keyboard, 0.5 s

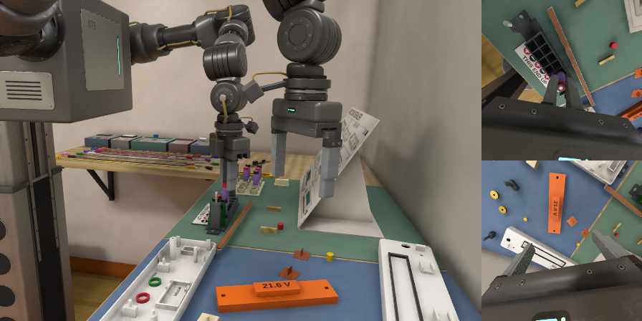R 97 144 508, 0 100 -1, -47 1 88, 110. L -23 243 786, 0 100 0, 57 0 -82, 16. Camera 337, 1 23 97, 100 -3 0

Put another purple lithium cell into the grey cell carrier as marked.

L> f10 x6
